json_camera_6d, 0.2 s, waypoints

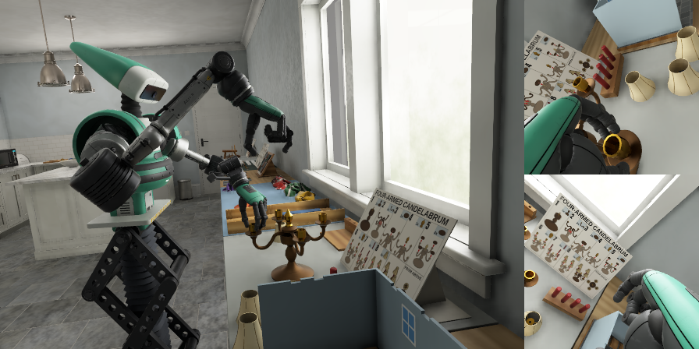R 18 -54 800, 7 98 16, 97 -11 20, 40, tips 15 9 117, 15 85 118, 6 43 74, -10 40 66, -22 39 59. L -32 169 1122, 7 99 15, -73 -5 68, 36, tips 15 -22 124, 24 -73 126, 6 -72 125, -10 -40 66, -21 -40 60. Base. Camera 538, -8 -98 -16
{"right": {"position": [0.018, -0.054, 0.800], "rotation": [-0.211, -0.141, 0.967, 0.975, -0.106, 0.197], "gripper": 0.040, "thumb": [0.015, 0.009, 0.117], "index": [0.015, 0.085, 0.118], "middle": [0.006, 0.043, 0.074], "ring": [-0.010, 0.040, 0.066], "little": [-0.022, 0.039, 0.059]}, "left": {"position": [-0.032, 0.169, 1.122], "rotation": [-0.682, 0.157, -0.714, -0.728, -0.054, 0.683], "gripper": 0.036, "thumb": [0.015, -0.022, 0.124], "index": [0.024, -0.073, 0.126], "middle": [0.006, -0.072, 0.125], "ring": [-0.010, -0.040, 0.066], "little": [-0.021, -0.040, 0.060]}, "base": [0.000, 0.000, 0.000]}

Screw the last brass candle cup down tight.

{"right": {"position": [0.019, -0.054, 0.800], "rotation": [-0.211, -0.141, 0.967, 0.975, -0.106, 0.197], "gripper": 0.041, "thumb": [0.015, 0.009, 0.117], "index": [0.015, 0.084, 0.118], "middle": [0.006, 0.044, 0.073], "ring": [-0.010, 0.040, 0.066], "little": [-0.021, 0.039, 0.059]}, "left": {"position": [-0.032, 0.169, 1.121], "rotation": [-0.331, 0.172, -0.928, -0.941, 0.017, 0.339], "gripper": 0.026, "thumb": [0.015, -0.026, 0.124], "index": [0.024, -0.066, 0.126], "middle": [0.006, -0.067, 0.125], "ring": [-0.010, -0.040, 0.066], "little": [-0.022, -0.040, 0.058]}, "base": [0.000, 0.000, 0.001]}
